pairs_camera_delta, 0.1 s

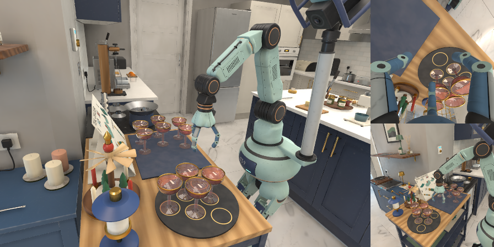R 67 85 915, -6 93 37, 48 35 -80, 90, tips 0 -53 147, 45 26 147, -46 26 147. Base. Camera 585, 6 -92 -38

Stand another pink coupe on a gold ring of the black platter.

position x=-12 y=-21 z=+45 rotation rx=+0.0 ry=+8.9 rz=+3.5 grip=+1 thumb thumb_x=+0 thumb_y=+0 thumb_z=+0 index index_x=+0 index_y=+0 index_z=+0 middle middle_x=+0 middle_y=+0 middle_z=+0
